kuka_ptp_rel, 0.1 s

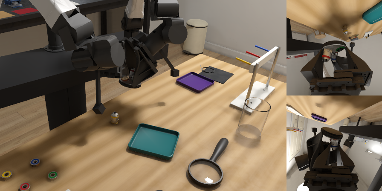R joints 26 29 100 31 20 -78, 382 19 124, -30 90 -31, -91 -37 -17, 20. L joints 23 22 105 35 36 -77, 390 42 99, -15 -81 -57, 96 -26 12, 69. Camera 982 -435 510, -63 57 -52, 64 77 6

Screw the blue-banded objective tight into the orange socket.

R: PTP_REL {A1 0.68, A2 -3.73, A3 9.45, A4 -19.34, A5 4.61, A6 15.32}
R: GRIP(17.6)
L: PTP_REL {A1 1.00, A2 -4.36, A3 8.33, A4 -13.81, A5 3.78, A6 11.94}
L: GRIP(59.0)
